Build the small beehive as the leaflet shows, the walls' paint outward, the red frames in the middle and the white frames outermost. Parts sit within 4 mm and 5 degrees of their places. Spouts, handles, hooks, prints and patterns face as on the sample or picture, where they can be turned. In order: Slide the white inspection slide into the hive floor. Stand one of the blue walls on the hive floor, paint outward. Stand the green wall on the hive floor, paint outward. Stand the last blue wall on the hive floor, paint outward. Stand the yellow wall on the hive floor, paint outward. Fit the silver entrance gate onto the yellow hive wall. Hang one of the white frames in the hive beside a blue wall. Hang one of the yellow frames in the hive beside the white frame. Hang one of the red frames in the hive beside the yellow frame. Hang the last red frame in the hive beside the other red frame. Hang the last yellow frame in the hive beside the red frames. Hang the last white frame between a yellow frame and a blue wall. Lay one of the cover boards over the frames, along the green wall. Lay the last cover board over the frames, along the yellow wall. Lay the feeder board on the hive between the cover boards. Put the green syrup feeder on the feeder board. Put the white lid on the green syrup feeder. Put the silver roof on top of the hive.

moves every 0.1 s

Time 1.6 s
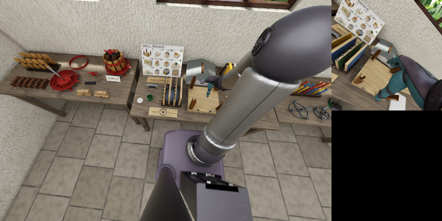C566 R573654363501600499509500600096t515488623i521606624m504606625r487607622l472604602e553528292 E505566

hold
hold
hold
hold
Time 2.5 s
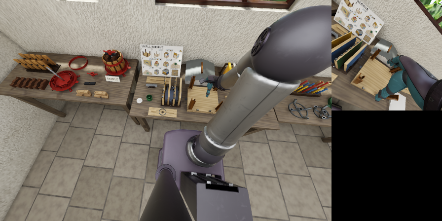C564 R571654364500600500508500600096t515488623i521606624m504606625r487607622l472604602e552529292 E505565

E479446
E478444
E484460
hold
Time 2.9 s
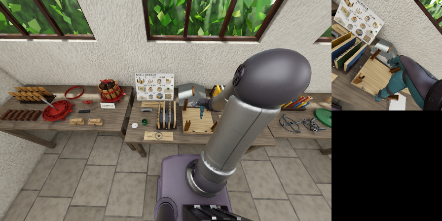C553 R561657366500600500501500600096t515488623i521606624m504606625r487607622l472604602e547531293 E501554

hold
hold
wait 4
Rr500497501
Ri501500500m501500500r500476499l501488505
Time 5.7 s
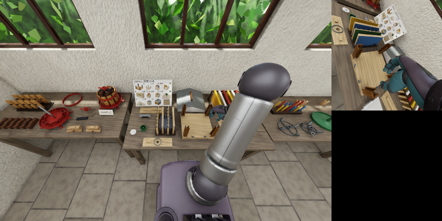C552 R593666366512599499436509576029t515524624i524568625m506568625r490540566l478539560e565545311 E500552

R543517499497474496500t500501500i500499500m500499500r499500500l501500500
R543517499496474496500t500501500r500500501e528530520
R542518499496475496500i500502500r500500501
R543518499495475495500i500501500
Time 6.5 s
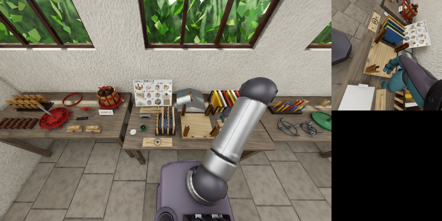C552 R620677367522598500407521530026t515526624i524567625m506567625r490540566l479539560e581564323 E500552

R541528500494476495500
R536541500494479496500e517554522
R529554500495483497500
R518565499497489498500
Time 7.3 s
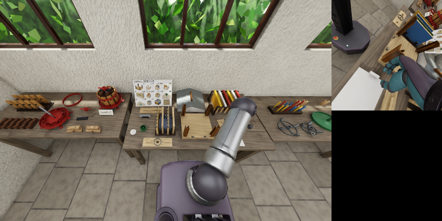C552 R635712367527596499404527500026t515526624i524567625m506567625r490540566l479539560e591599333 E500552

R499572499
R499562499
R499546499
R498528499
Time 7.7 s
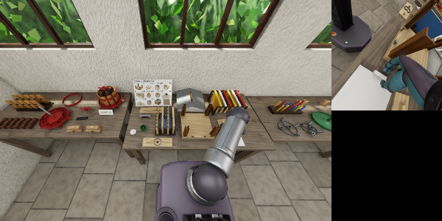C552 R635732367527596499404527500026t515526624i524567625m506567625r490540566l479539560e594617332 E500552

hold
hold
hold
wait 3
R499498499
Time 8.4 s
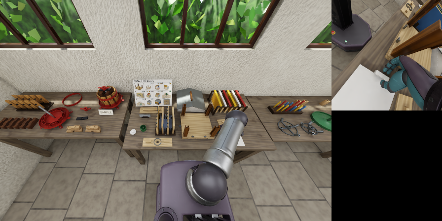C552 R635735367527596500404527500026t515526624i524567625m506567625r490540566l479539560e594620332 E500552

hold
hold
hold
R499507500
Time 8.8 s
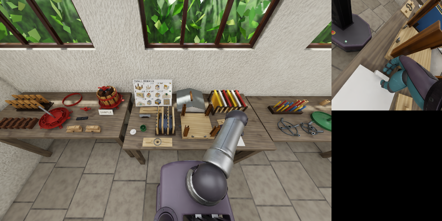C552 R635735367527596500404527500026t515526624i524567625m506567625r490540566l479539560e594619332 E500552

R498515500500501499500
R498521500
R498522499
R499516499
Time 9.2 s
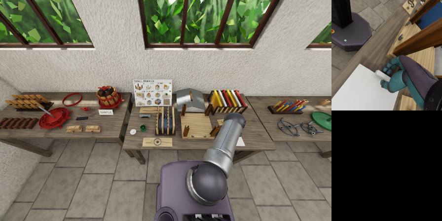C552 R634741367528596499404528501026t515526624i524567625m506567625r490540566l479539560e594625332 E500552

hold
R499503499
hold
hold
Rt500505500i500495500m500495500
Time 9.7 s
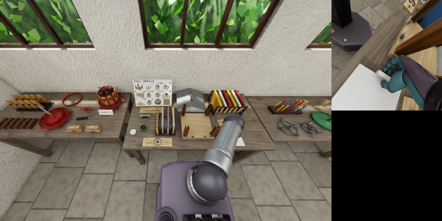C552 R634743367528596499404528501026t515527624i524567625m506567625r490540566l479539560e594627331 E500552

hold
Ri500495500m500495500
Rt500504500i500495500m500495500
Rt500504500i500495500m500495500
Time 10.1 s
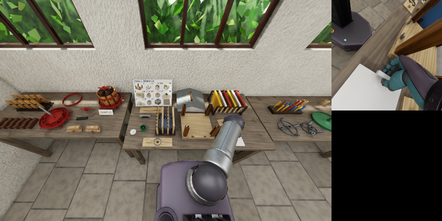C552 R634743367528596499404528501014t515532624i524561626m506561626r490540566l479539560e594627331 E500552

Ri500495500m500495500
Rt500504499i500498499m500498499l500500499
Rt501513496i499495498m500494497r500500498l500500498
Rt502522491i498491496m499491494r500500497l500500497
Rt502524491i498489496m499489495r500500497
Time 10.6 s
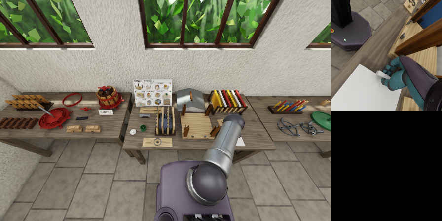C552 R634743367528596499404528501010t515534624i524559625m506559625r490540564l479539558e594627331 E500552

R499496499t502524491i498488496m499488495r500500497l501500497
R500491499t502523491r500500497
R500480499r500500497l501501498
R500468499r500500497l500500498
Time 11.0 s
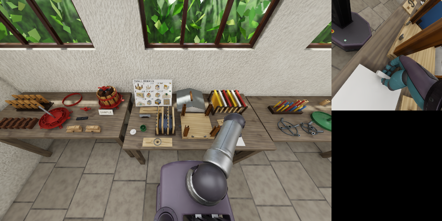C552 R634740367528596499404528501010t515533624i524558625m506559625r490540561l479540555e594625331 E500552

R499452499e498452506
R499438500r500501497l500500498
R498427500
R498424499501501500500
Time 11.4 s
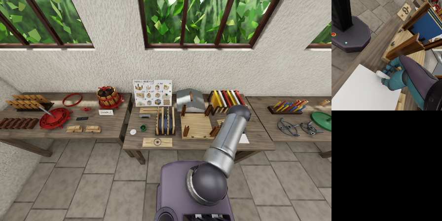C552 R634723367528596500404528501010t515533624i524558625m506558625r490541558l479540553e593610333 E500552

R497427495502506500500r499501499l500501498
R496434492504511501500e492438489
R494447488506517501500e496444485
R492461486507521502500r500501499l500501499e498451482
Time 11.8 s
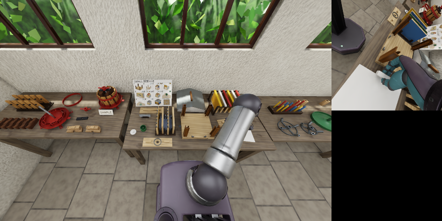C552 R634703365527596501405526514010t515533624i524558625m506558625r490541557l478541551e590589331 E500552

R491473485508523502500e499459482
R491482485508524502500e501466482
R491487484508524501500e502470481
R491491484508525501500
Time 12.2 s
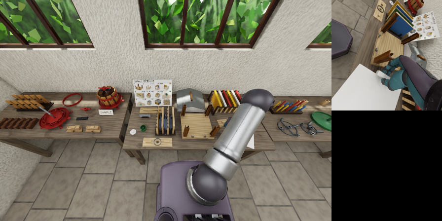C552 R631697361525597503411522540010t515533624i524558625m506558625r490542556l478542551e590578325 E500552

R491493484508525502500
R491496484508525502500
R491497484507524502500
R491499484507524502500
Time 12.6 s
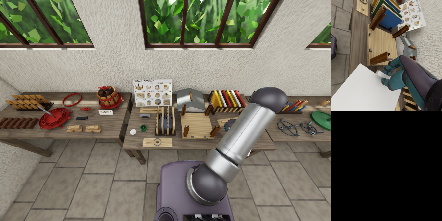C552 R628696356523597504424515563010t515533624i524558625m506558625r490542556l478542551e592570319 E500552

R491500484507525502500
R491501484507525503500
R491502484507525503500
R491503484507525503500e515491475
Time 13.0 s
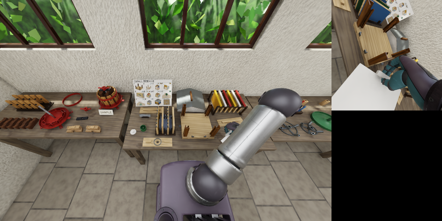C552 R626697352521597506444507582010t516533624i524558625m506558625r490542556l478542551e594566313 E500552

R491504484507525503500
R491504484507525503500
R491504484507524503500
R491504484506524503500
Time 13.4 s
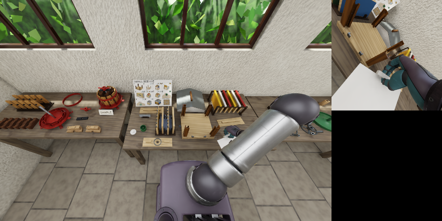C552 R623699348520598508467498595010t516533624i524558625m506558625r490542556l478542551e599565306 E500552

R491504484506525503500
R491505484506525503500
R491505484506525504500
R491505484506525504500
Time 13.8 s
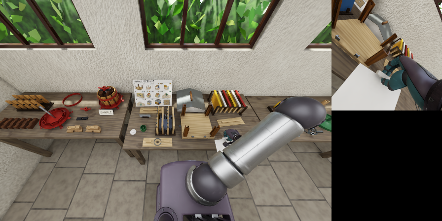C552 R620700343518598510494491599010t516533624i524558625m506558625r490542556l478542551e602565303 E500552

R491504485506525504500
R490505484505525504500
R490505484505525504500
R490505484505525504500
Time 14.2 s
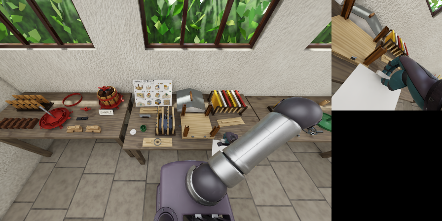C552 R617702339516598512521485597010t516533624i524558625m506558625r490542556l478542551e602567304 E500552

R491505484505525504500
R491505484505525505500
R491505485505525505500
R491505485505525505500
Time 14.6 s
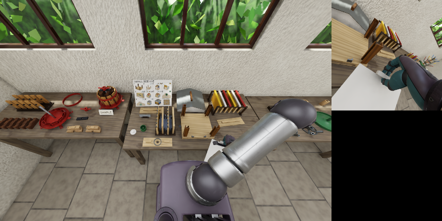C552 R615704334514598513547481586010t516533624i524558625m506558625r490542556l478542551e604571306 E500552

R490505485505525505500
R490505484505525505500
R490504485505525505500
R490505485504525506500
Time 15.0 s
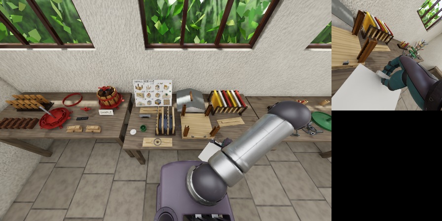C552 R612706330513598515569480569010t515533624i524558625m506558625r490542556l478542551e605575307 E500552

R490505485504525506500
R490505485504525506500t503525490i498490496m499490495r500501500
R490505485504525506500e507513498
R490505485504525506500e508512496
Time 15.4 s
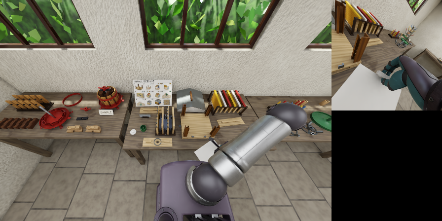C552 R609707326511598517586482547010t516533624i524558625m506558625r490543556l478542551e607578308 E500552

R490505485504525507500e507512496
R490505485504525507500e507511496
R489505485504525507500e507510497
R489505485504525507500
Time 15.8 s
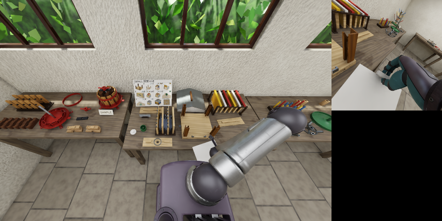C552 R606709321509598519597487522010t515533624i523558625m506558625r490543556l478542551e610582307 E500552

R489504485504525507500
R489505485503525508500
R490505485503524508500
R490505486503524508500
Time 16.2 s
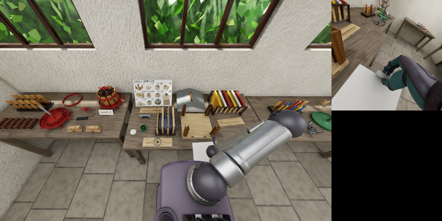C552 R603711317506598521600495495010t515533624i523558625m506558625r490543556l478542551e612585306 E500552

R489505486503524508500
R489505486503525508500e508508488
R488505486503525508500
R488506487503525508500
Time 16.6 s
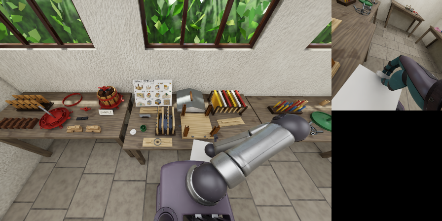C552 R599713313504597522595503469010t515533624i523558625m506558625r490543556l478542551e614587303 E500552

R488506487503525508500
R489506487502523508500
R492504491502517506500
R495502494
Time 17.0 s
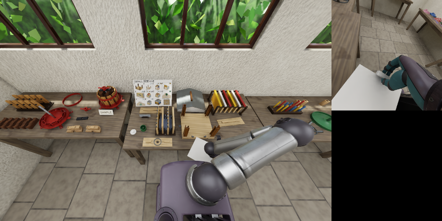C552 R596715310502597524585511448010t515533624i523558625m506558625r490543556l478542551e616589299 E500552

hold
hold
hold
hold
hold
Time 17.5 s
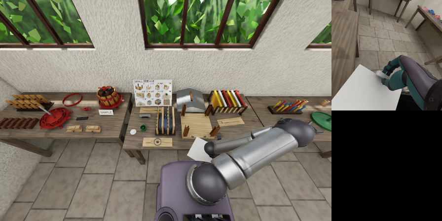C552 R596715310502597524584512446010t515533624i523558625m506558625r490543556l478542551e617590299 E500552

R496502495501508503500e504504492
R493505492502515505500e508507486
R489507489503522508500
R488509488503524509500
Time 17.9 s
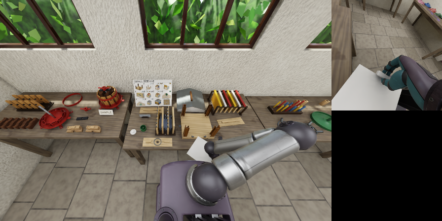C552 R594716308501597525574516435010t515533624i523558625m506558625r490543556l478542551e619592294 E500552

R487510488503524509500
R487511489502524509500
R486513489502524509500e510515480
R486515490502524509500e510518479
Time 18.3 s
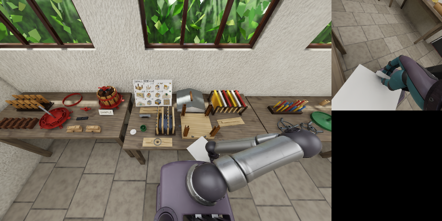C552 R590720305499596527555523420010t515533624i523558625m506558625r490543556l478542551e621595291 E500552

R485518491502524509500e510522479
R485521493502524510500e509524479
R484527494501524510500e509531480
R485534496501523509500
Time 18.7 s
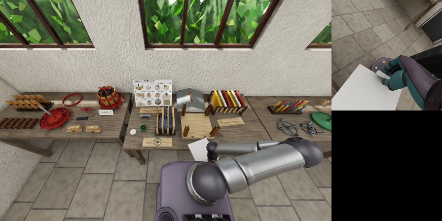C552 R586726302497596529530529409010t515533624i523558625m506558625r490543556l478542551e625602284 E500552

R487537498501518507500
R491536499501513505500
R495526499
hold
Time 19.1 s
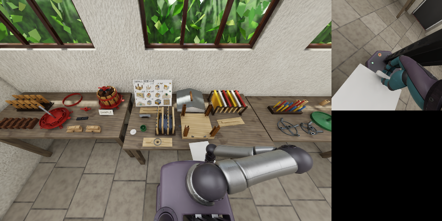C552 R583737302496595530512530405010t516534624i523558625m506558625r490543556l478542551e626613282 E500552

hold
Rt501525490m500491496
hold
hold
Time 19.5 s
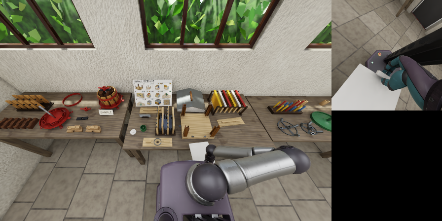C552 R583739302496595530512530405010t515534624i523558625m506559625r490543556l478542551e626615282 E500552

R499501508501499499500
R498503516502498498500
R498503523
R499503524e497508515
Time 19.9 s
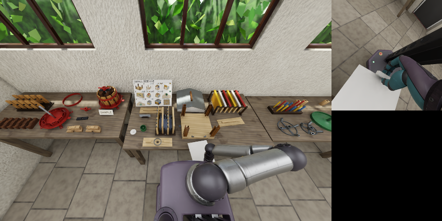C552 R582740306496595531513531406010t515534624i524558625m507559625r490543556l478542551e625616286 E500552

R501501521501499499500
R503500518
R507499513
R509499508
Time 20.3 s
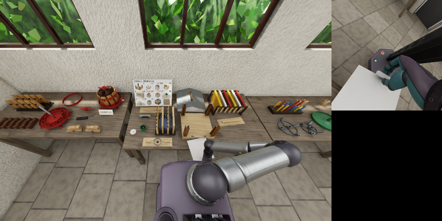C552 R583739312497595531515531406010t514534624i524558625m507559625r490543556l478542551e624616289 E500552

R508499506501501500500t504525490m499489495
R505499507
R500500510501502500500
R496500513500503500500
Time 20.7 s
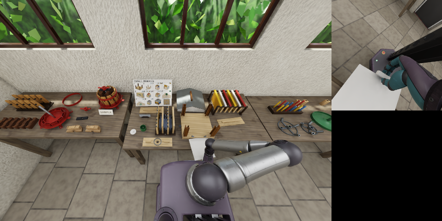C552 R585739314497595531514531406010t515534624i524558625m507559625r490543556l478542551e624615289 E500552

R492500517500504500500e497509508
R490501521500505500500
R487501525501506500500
R484502531502506500500
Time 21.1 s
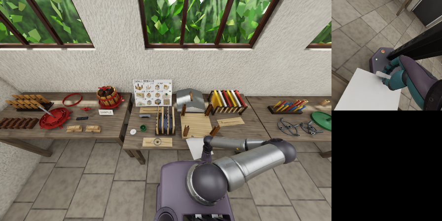C552 R583740319499595530509530405010t513536624i524560625m507564626r490543556l478542551e623618293 E500552

R483502538502506500500t505520491i498487495
R483502546t504517492m497480492
R484502554503503502500t503513494
R484503562t502508497m495469490
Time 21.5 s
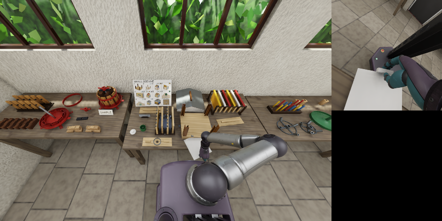C551 R582741327503596527506527404012t517553617i529576628m511583629r490543556l478542551e619621301 E500552

R483503568t500502500e486516525
R498500501500500500500t500499501 B500500500
hold
hold
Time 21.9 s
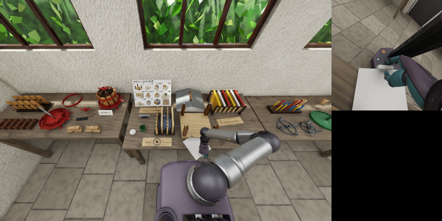C552 R584741330505597523508523403013t517554617i531578628m514587629r490543556l478542551e618622303 E500552

hold
Rt501503498
hold
R493501509
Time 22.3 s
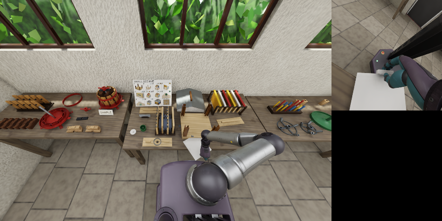C552 R584741327505597524507523403010t515549618i528570628m510578630r490543556l478542551e619621301 E500552

R494501508i494477493
R494501507t502506498
R495501506
R495500506
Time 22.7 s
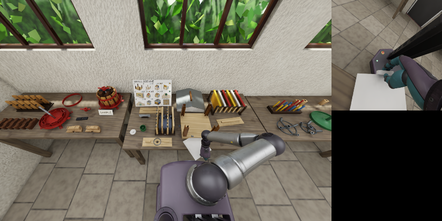C552 R584741326505597524507524403010t514548619i527568627m509577630r490543556l478542551e619621300 E500552

R495500506
R496500506
R496500505
R496500505
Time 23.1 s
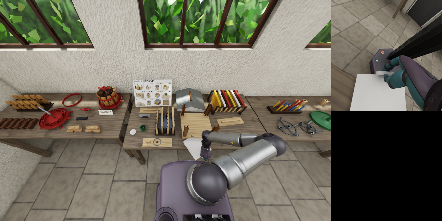C552 R585741326505597524506524403009t514547620i526567627m509576630r490543556l478542551e620620300 E500552

R496502504t502504498i498490497m498485496
R497506503t500501500i500501500m500501500
R497508502502499501500t500499500i500503500m500503500
R498507500501495502500t500496500i500504499m500504499
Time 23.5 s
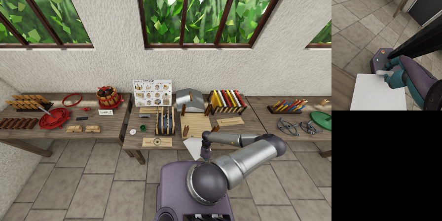C552 R585742326504597525506525403013t514547620i527570627m509579630r490543556l478542551e620621299 E500552

R499505498501491502500t500488503i499504499m499501498r500499502l500499501
R500504497502487502500t501484503i498501498m498495496r500498504l501498505
R500503496502485502500t501485503i497498498m497490495r500499503l500499504
R501502496503485502500t501490502i498496499m497489495r500499506l501498504
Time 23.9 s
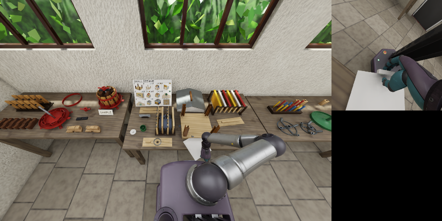C552 R585744325499596527517527405027t514532623i525572625m507577627r490541559l478540554e620621299 E500552

R500501496503485502500t501494502m498489496l501499504
R500501496503485502500m499490497r500499505l501499504
R500501497503485502500t500498501m499491498r500500502e502497496
R501501497503484502500t500499500i500499500m500492498r500500502
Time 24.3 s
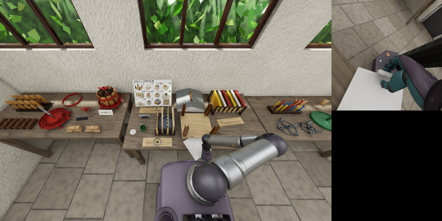C552 R585744324492595529531530410028t515526625i524569625m506570624r490540565l479539558e620619299 E500552

R500502497503485502500m500494499l500500501
R500502497504486501500
R500501498503490501500
Rm500498500
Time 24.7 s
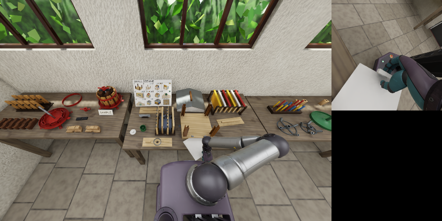C552 R585745324486594531544534417027t515526624i524568625m506566624r490541566l479539559e621618298 E500552

hold
R499500499500499500500m501499501
Rm501500501
R499500499m501501501
hold
Rm500502500
Rm500502500
R500500499
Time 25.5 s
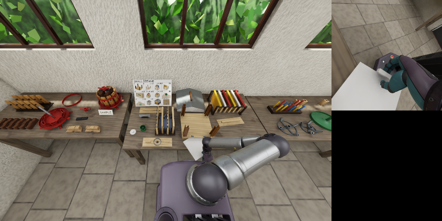C552 R585745324485594531546534418028t515526624i524568625m507569625r490541566l479539559e621618298 E500552

Rm499500500
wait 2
R502497498499499499500t500505500i500496500m500495500
R503495497
R503495497499499498500i500496500
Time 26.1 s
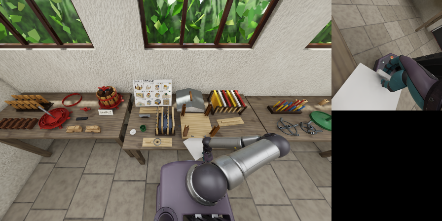C552 R586744323485594530547533418020t515530624i524565625m506564625r490541566l479539559e621618298 E500552

R501497497499499499500t500504500i500496500m500495500
Rt500504500i500496500m500495500
Rt500504500i500496500m500495500
Rt500502500i500495500m501500500
Rt500499500i500495500
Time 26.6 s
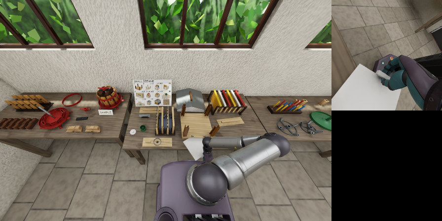C552 R586744323486595529548532418013t515532625i524560626m506561626r490541566l479539559e621617298 E500552

Rt500505499i499498500m500497499
Rt501515495i498495497m499492497r500500498l500501498
Rt502524491i498491496m499488495r500500497l501500497
R500499500t503525490i498489495l501501497
R500498499500501500500m499489495r500500497l501501497
